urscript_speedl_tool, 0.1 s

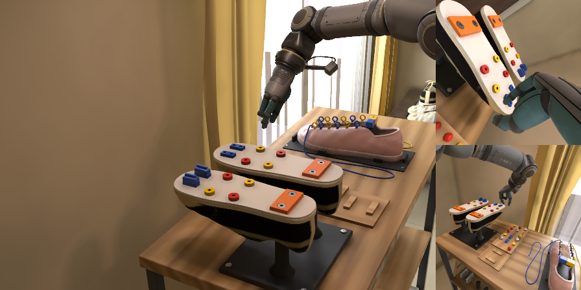R 84 408 992, -25 96 14, -55 -2 -83, 12, tips 13 22 104, 13 57 105, 5 37 62. Base. Camera 612, -2 42 91, 100 6 0

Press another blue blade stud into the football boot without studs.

speedl(in_tool([0.104, -0.082, 0.173, 0.00, 0.00, 0.00]), a=5)
rq_move(216)
set_thumb([0.000, 0.000, 0.000])
set_index([0.000, 0.000, 0.000])
set_middle([0.000, 0.000, 0.000])
set_base([0.000, 0.000, 0.00])
